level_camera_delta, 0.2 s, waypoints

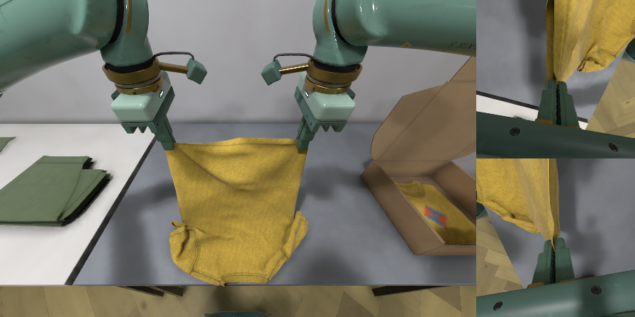R 135 212 262, 1 100 9, -1 -9 100, 3. L -145 211 257, 0 100 9, 2 9 -100, 2. Base. Head 0 45. Camera 496, 0 71 71, 100 0 0

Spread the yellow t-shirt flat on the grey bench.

R500500500499500500498 L500500501500500500498 B500500500 E504499
